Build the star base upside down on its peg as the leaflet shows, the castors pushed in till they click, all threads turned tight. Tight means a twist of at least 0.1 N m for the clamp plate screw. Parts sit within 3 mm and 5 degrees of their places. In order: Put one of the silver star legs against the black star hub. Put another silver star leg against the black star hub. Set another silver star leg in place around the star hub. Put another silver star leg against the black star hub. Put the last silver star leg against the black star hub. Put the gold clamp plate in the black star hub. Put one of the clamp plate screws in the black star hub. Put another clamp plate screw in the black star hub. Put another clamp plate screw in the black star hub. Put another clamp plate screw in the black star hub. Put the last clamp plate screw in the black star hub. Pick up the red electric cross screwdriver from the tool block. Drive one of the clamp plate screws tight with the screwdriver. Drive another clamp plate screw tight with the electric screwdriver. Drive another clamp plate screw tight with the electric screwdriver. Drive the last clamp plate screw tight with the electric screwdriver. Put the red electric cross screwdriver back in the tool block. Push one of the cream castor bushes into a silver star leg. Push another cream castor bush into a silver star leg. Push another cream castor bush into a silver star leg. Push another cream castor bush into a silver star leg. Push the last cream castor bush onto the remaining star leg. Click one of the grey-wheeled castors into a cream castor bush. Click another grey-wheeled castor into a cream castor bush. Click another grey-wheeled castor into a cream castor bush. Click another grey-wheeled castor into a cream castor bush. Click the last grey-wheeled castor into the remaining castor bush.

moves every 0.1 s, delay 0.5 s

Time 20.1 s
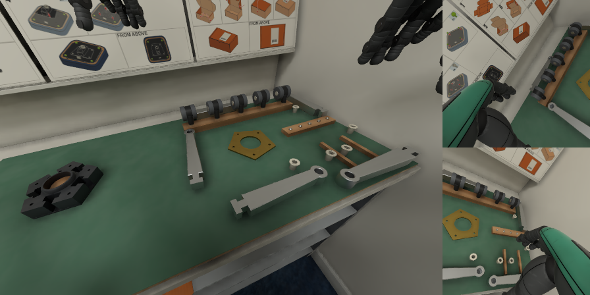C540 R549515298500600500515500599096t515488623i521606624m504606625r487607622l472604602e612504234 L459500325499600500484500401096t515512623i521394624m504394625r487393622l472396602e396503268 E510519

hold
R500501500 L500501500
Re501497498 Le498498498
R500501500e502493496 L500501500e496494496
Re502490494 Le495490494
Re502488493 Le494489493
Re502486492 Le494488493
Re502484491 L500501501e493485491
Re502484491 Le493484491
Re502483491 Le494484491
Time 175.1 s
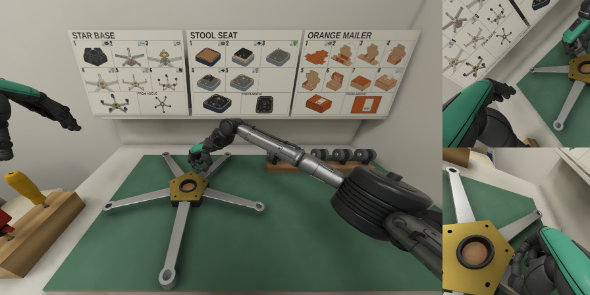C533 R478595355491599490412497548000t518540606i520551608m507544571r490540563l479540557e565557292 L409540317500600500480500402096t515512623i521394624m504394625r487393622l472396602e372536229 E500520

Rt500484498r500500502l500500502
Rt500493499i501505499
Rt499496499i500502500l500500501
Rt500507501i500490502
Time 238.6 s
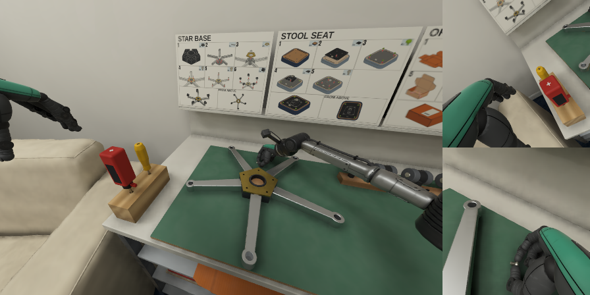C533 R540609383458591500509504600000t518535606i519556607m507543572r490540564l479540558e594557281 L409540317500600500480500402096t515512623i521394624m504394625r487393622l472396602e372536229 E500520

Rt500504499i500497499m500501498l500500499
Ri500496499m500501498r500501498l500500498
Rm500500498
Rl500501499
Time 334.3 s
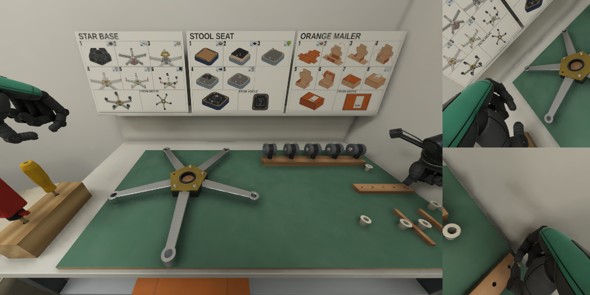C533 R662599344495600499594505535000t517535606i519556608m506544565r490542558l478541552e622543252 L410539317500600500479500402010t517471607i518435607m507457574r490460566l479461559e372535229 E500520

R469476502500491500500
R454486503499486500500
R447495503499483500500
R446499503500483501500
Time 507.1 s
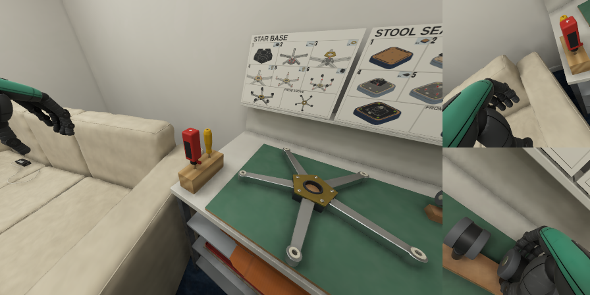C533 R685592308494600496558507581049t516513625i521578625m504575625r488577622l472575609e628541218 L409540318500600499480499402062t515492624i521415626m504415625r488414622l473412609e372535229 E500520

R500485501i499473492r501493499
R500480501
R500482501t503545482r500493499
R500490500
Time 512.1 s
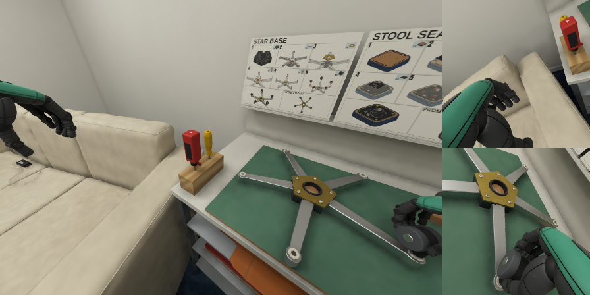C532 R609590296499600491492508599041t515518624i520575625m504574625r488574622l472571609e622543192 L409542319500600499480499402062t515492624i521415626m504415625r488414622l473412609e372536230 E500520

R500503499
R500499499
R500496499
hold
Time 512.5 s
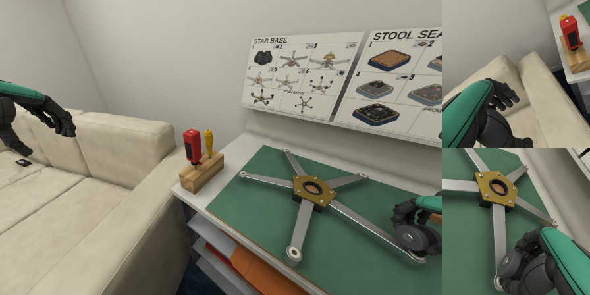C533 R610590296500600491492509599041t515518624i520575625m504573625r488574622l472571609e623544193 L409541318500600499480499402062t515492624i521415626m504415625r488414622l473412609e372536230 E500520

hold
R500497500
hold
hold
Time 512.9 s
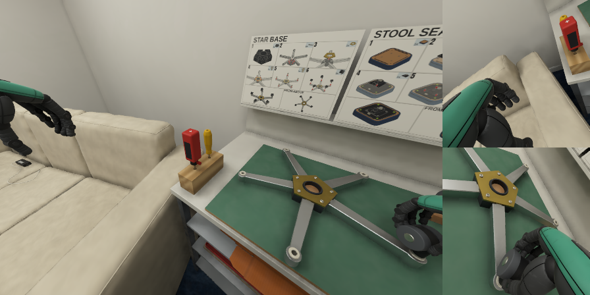C533 R609590295499600491492509599041t516518624i521575625m504573625r488574622l472571609e622543192 L409541318500600499480499402062t515492624i521415626m504415625r488414622l473412609e371535229 E500520

R500500500
R500501500
R500501500
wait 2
Rt501525494i500487497m500493498r500497499
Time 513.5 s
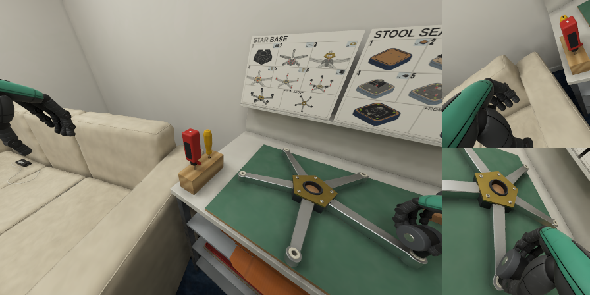C533 R609589295499600491492509599041t516518624i521575625m504574625r488574622l472571609e622543192 L409541318500600499480499402062t515492624i521415626m504415625r488414622l473412609e372535229 E500520

Rt500501500i500499500m500499500r500499500
Rt500499500i500501500m500501500r500501500l500501500
Rt500499500i500502500m500502500r500502500l500502500
Rt500499500i500502500m500502500r500503500l500503500
Rt500499500i500503500m500503500r500503500l500504500
Rt500492499i500508500m500508500r500508500l500511500
Rt499487499i500512500m500513500r500512500l500516500
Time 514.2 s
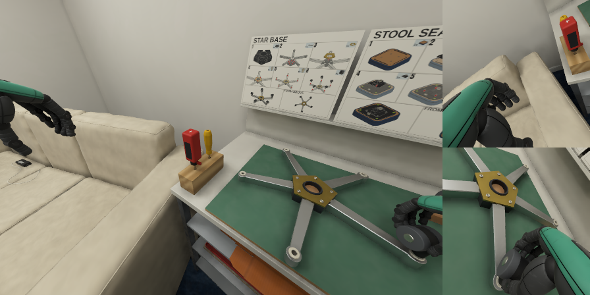C533 R609590295499600491492509599042t516517624i521575625m504574625r488575622l472571609e622543192 L409541318500600499480499402062t515492624i521415626m504415625r488414622l473412609e372535229 E500520

Ri500509500m500510500r500509500
Rt499496500i500503500m500505500
Rt500502501
hold
R500495500
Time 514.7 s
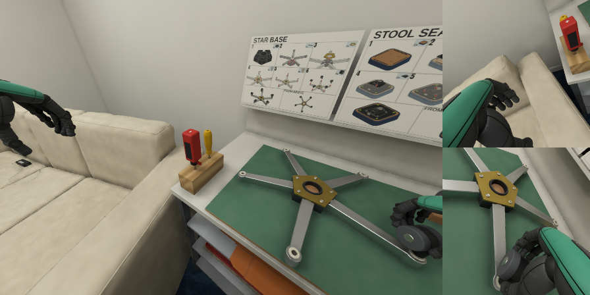C533 R609590295499600491492509599055t516511624i521582626m504580625r488581622l472580610e622543192 L409541318500600499480499402062t515492624i521415626m504415625r488414622l473412609e372535229 E500520

R500487500t500501500
R499479500
R499475499e501503504
R500479499
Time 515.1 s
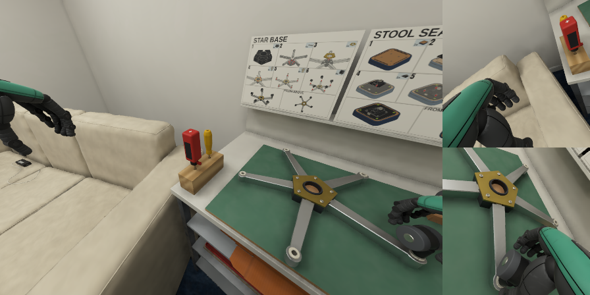C533 R609590295499600491492509599068t515505624i521588626m504588625r488588622l472589609e622543192 L409541318500600499480499402062t515492624i521415626m504415625r488414622l473412609e372535229 E500520

R500489500
hold
hold
hold
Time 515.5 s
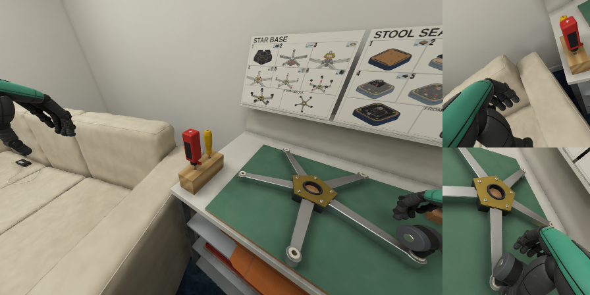C533 R609583295500600491492509599066t515506624i521587626m504588625r488588622l472589609e622543192 L409541318500600499480499402062t515492624i521415626m504415625r488414622l473412609e372535229 E500520

R516500500502503499500t500502500m500499500r500499500l501500500
R533500499505507498500t500507500i500497500m500498500
R544501497506509498500t500502500i500499500m500499500
R549501497507510498500t500499500m500499500l499500500e494506488
R551500498508511498500e495507491
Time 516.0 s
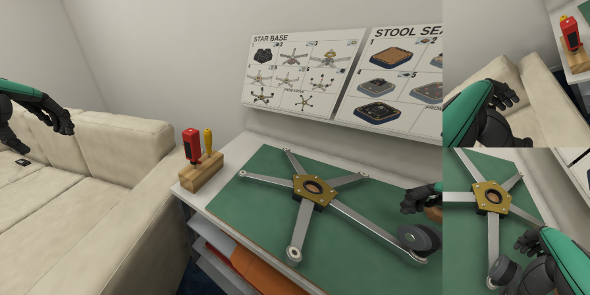C533 R609579295499600491492509599066t515506624i521587626m504588625r488588622l472589609e622543193 L409540318500600499480499402062t515492624i521415626m504415625r488414622l473412609e372535229 E500520

R551500498508511497500l499501500e496506494
R552501497507511497500
R551500498508511497500
R551500498508511497500
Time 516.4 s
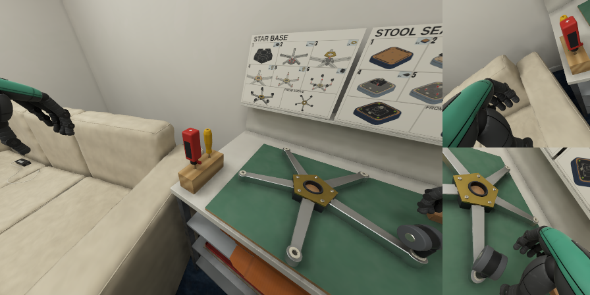C533 R621579295501600497501503600061t515510624i521586626m504587625r488587622l473589609e621543189 L409540318500600499480499402062t515492624i521415626m504415625r488414622l473412609e372535229 E500520

R551500497508511497500e501506503
R551500498508511497500
R551500498508511497500
R551500499508511497500
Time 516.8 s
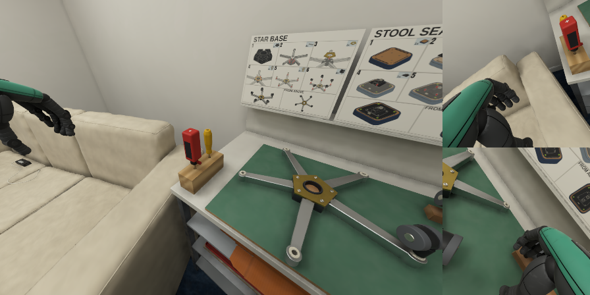C533 R644579295504600507517492598064t515508624i521586626m504586625r488587622l472589609e619546186 L409541318500600499480499402062t515492624i521415626m504415625r488414622l473412609e372535229 E500520

R551500499508511497500
R551500498508511497500e506503513
R549500498507511497500e506505515
R543500499506510497500
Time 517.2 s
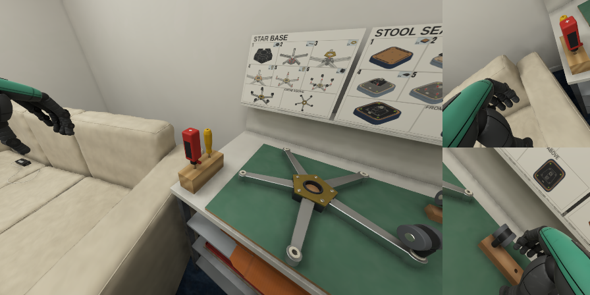C533 R666579294509598518532480593064t515507624i521586626m504586625r488587622l472589609e619547187 L409540318500600499480499402062t515492624i521415626m504415625r488414622l473412609e372535229 E500520

R534501500505508497500
R519499501
R506499501
hold
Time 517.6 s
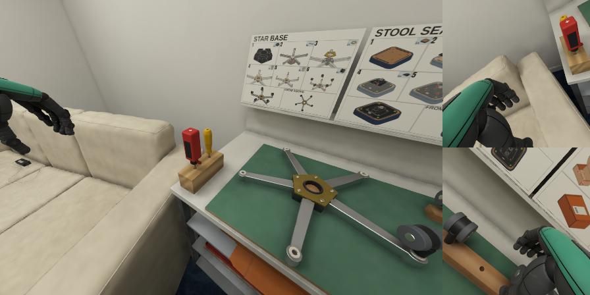C533 R689580294516595527546469583064t515507624i521586626m504586625r488587622l472589609e622548192 L409541318500600499480499402062t515492624i521415626m504415625r488414622l473412609e372535229 E500520

hold
R500507500501500501500
R500514500
R500517499500500501500
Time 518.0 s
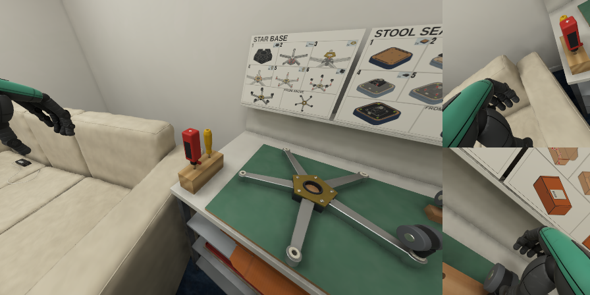C533 R703580294522592531553462575064t515507624i521586626m504586625r488587622l472589609e624549198 L409541318500600499480499402062t515492624i521415626m504415625r488414622l473412609e372535229 E500520

R500515499500500501500
R500513500
R500512501
R500512500
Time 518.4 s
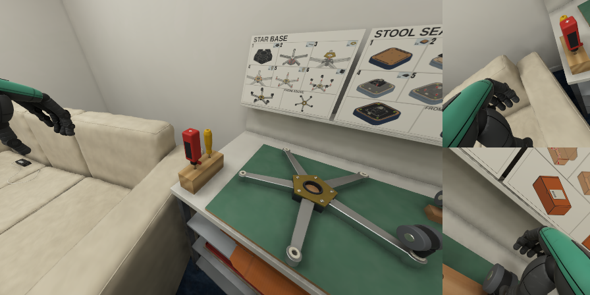C533 R704581294522592532553461575064t515507624i521586626m504586625r488587622l472589609e624549198 L409541318500600499480499402062t515492624i521415626m504415625r488414622l473412609e372535229 E500520

R500512500
R500507500
hold
hold
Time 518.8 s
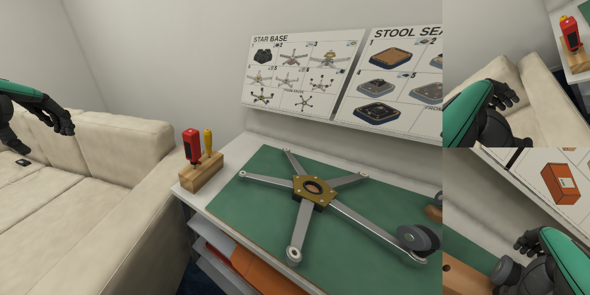C533 R704588294521592532554462575064t515507624i521586626m504586625r488587622l472589609e624550198 L409541318500600499480499402062t515492624i521415626m504415625r488414622l473412609e372535229 E500520

Rt500502500i500498500m500497500r500498500l501499500
Rt500505500i500496500m500495500r500496500l501496500
Rm500495500r500496500
Rt500499500i500496500m500495500r500495500l500496500
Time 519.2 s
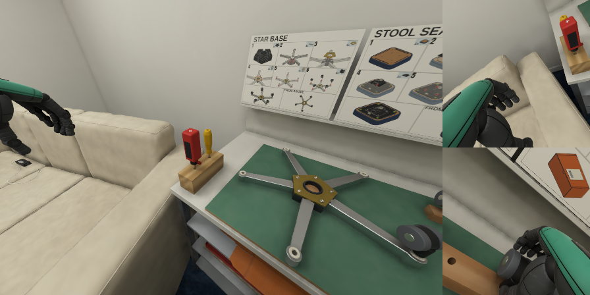C533 R704592294521592532554462575064t515507624i521586626m504586625r488587622l472589609e624551199 L409541318500600499480499402062t515492624i521415626m504415625r488414622l473412609e372535229 E500520

Rt500499500i500495500m500495500r500495500l500496500
Rm500495500r500495500l500496500
Ri500495500m500495500r500495500l500496500
Ri500495500m500495500r500495500l500496500
Ri500494500m500499500r500495500l500496500
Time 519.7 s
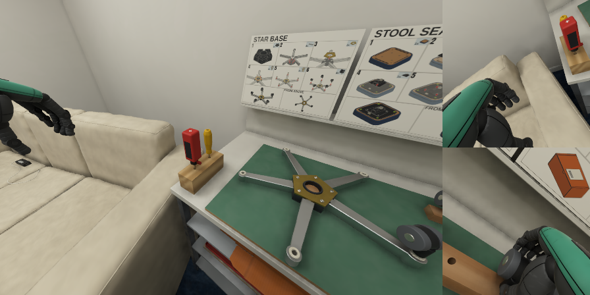C533 R704592294521592532554462575058t515509624i521583626m504582625r488584622l473585609e624551199 L409541318500600499480499402062t515492624i521415626m504415625r488414622l473412609e372535229 E500520

R500500499t500509499i500496499m500498499r500494500l500493500
Rt501528496i500488497m500494498r500496499
Rt503544489i499480495m500489497r500494498
R500499500t503547486i499477494m501488496r500493498
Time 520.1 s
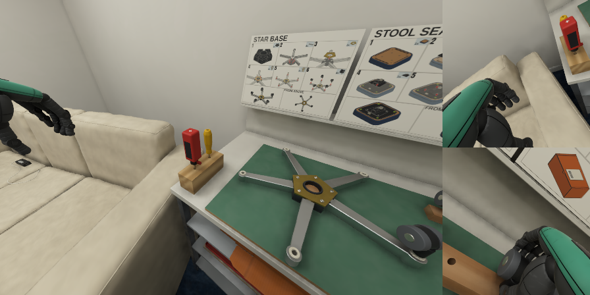C533 R704592294521592532554462575054t515508625i521578626m504576626r488577622l473580609e624551199 L409541318500600499480499402062t515492624i521415626m504415625r488414622l473412609e372535229 E500520

R500494500t503548485i499474493m501485496l500499500
R501489500t500543485i500473492m501482495r501492498l500494500
R500482500t499544484i500472492
R500479500t499545483l500495500
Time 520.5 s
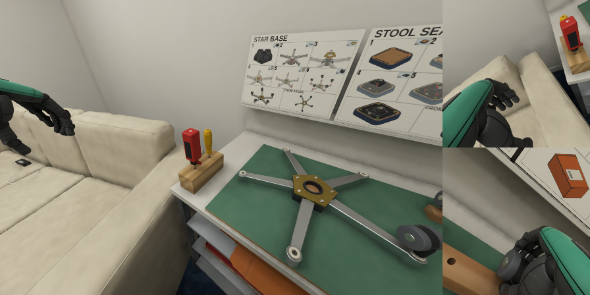C533 R704592294521592532554462575049t516511624i521575625m504574625r488575622l473573609e624551199 L409541318500600499480499402062t515492624i521415626m504415625r488414622l473412609e372535229 E500520

R500486499t499547483
hold
R500499500
hold
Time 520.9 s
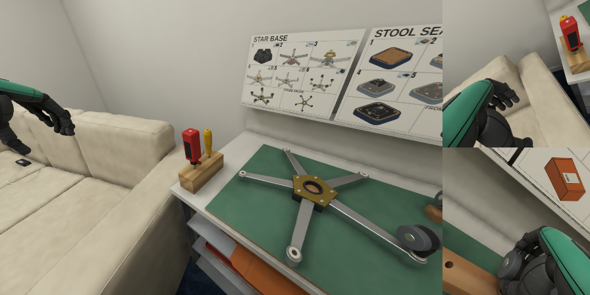C533 R704589294520592532554462575042t519515624i521572625m504572625r487573621l473570609e624550198 L409541318500600499480499402062t515492624i521415626m504415625r488414622l473412609e372535229 E500520

R499496500t498547482i499475492r501494499
R498483501
R495471502e500499499
R481470507
R466478512
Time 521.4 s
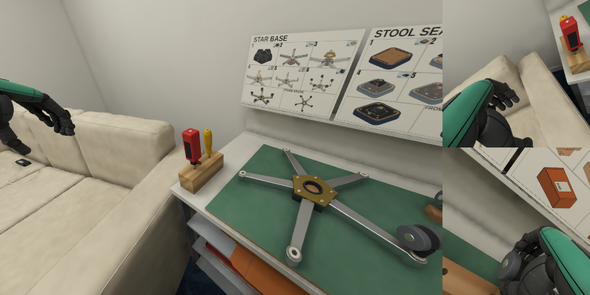C533 R704584294521592532554462575042t518514625i521572625m504571625r488573621l473567609e624549198 L409541318500600499480499402062t515492624i521415626m504415625r488414622l473412609e372535229 E500520

R456493516
R452504518e495500488
R452510518e496501491
R453511519e498502496
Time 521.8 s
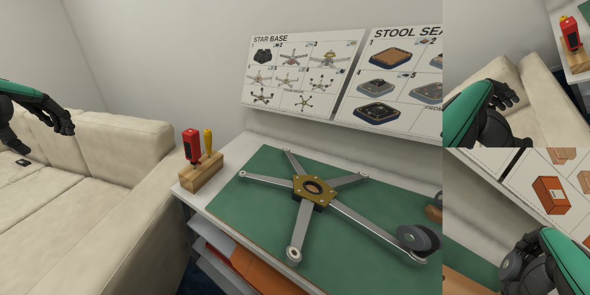C533 R703578294520592532554462575042t516514624i520572625m504572625r488574621l473567609e624549198 L409541318500600499480499402062t515492624i521415626m504415625r488414622l473412609e372535229 E500520

R453510522e501503503
R454509524
R455507527
R457506530499500500500
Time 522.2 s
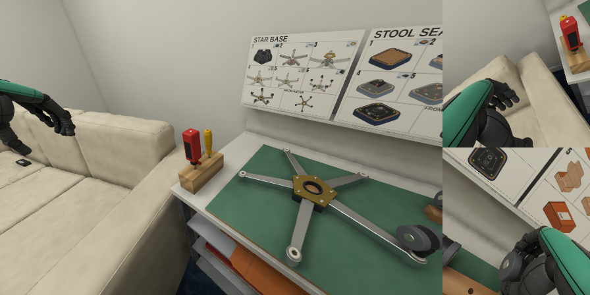C533 R685574301521592532554462575042t515514624i520571625m504572625r488574622l473567609e622547193 L409541318500600499480499402062t515492624i521415626m504415625r488414622l473412609e372535229 E500520

R458504532
R460504534
R461502535
R462501537
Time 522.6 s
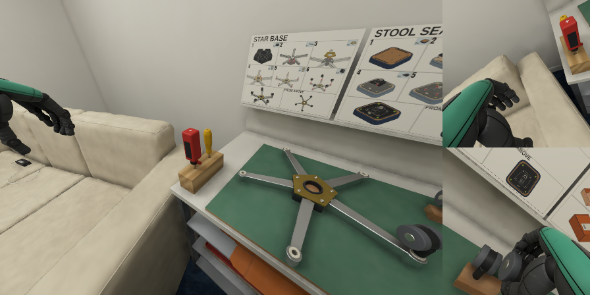C533 R665578309521592532554462575042t515514624i520571625m504572625r488574622l473567609e622548193 L409540318500600499480499402062t515492624i521415626m504415625r488414622l473412609e372535229 E500520

R464500538
R465499539500500499500
R466498540
R466498540
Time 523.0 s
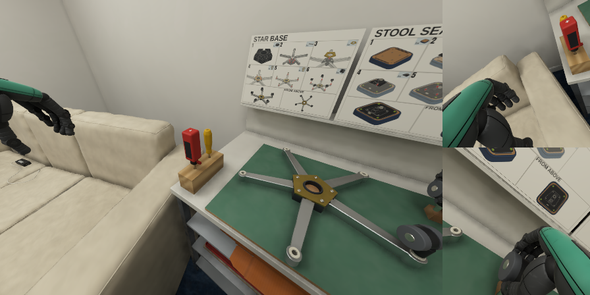C533 R647580323521593532554462575042t515514624i520571625m504572625r488574622l473567609e626546203 L409540318500600499480499402062t515492624i521415626m504415625r488414622l473412609e372535229 E500520

R467498540e493489549
R466498540
R467496540500500499500
R466498540
